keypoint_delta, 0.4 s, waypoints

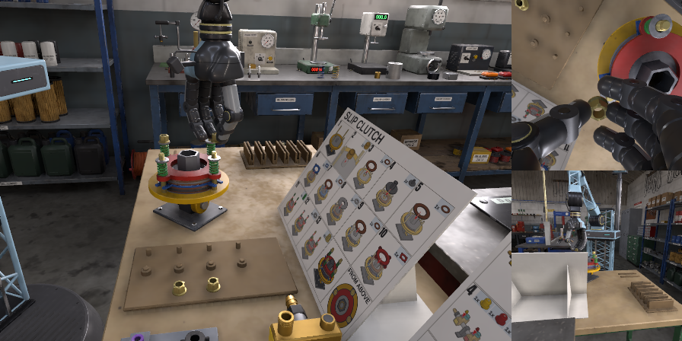R -71 234 709, 1 100 0, -65 1 76, 14, tips 0 -18 176, 30 9 176, 0 19 179, -30 8 176. Base. Camera 1308, 2 41 91, 100 -4 0

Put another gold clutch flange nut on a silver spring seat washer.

R495503515494501515507501488t500506498i500501500m500489496r500501500 B500500500
